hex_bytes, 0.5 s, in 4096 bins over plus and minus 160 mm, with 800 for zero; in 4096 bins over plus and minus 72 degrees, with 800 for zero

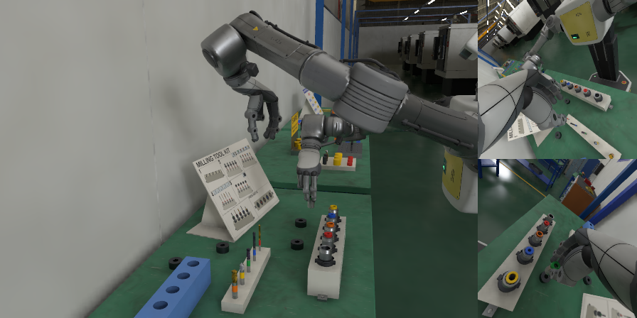R 220 454 1259, 1 100 0, -34 1 -94, 12, tips 16 35 133, 26 63 135, 7 64 135, -12 47 60. L 53 201 1004, 0 100 0, -72 0 -70, 32, tips 15 -27 134, 26 -75 136, 7 -75 135, -11 -43 71. Base. Camera 627, -1 25 97, 100 2 0

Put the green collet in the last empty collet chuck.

9FBD827578057F2847FED7F38017FF800800800800800800800800800804807802800800800B17800800800800800800800800800800800800800800800
